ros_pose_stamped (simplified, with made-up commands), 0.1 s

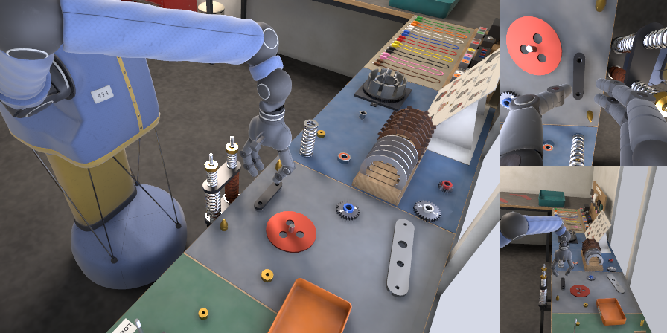R 754 -23 98, 0 1 -100, -100 2 0, 41, tips 0 -32 177, 15 31 178, -15 31 178. Base. Camera 1089 -664 782, -38 63 -68, 84 54 3
pose: {position: {x: 0.7541, y: -0.0233, z: 0.0982}, orientation: {x: -0.698, y: 0.716, z: 0.002, w: 0.002}}
gripper: {position: 0.0406}
thumb: {thumb_x: 0.0000, thumb_y: -0.0325, thumb_z: 0.1767}
index: {index_x: 0.0152, index_y: 0.0306, index_z: 0.1781}
middle: {middle_x: -0.0152, middle_y: 0.0307, middle_z: 0.1780}
base: {forward: 0.0000, left: 0.0000, turn_left: 0.000}

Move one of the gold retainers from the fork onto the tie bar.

pose: {position: {x: 0.7279, y: -0.0232, z: 0.1390}, orientation: {x: -0.698, y: 0.716, z: 0.002, w: 0.000}}
gripper: {position: 0.0408}
thumb: {thumb_x: 0.0000, thumb_y: -0.0325, thumb_z: 0.1766}
index: {index_x: 0.0152, index_y: 0.0308, index_z: 0.1780}
middle: {middle_x: -0.0152, middle_y: 0.0308, middle_z: 0.1779}
base: {forward: 0.0001, left: 0.0000, turn_left: 0.000}
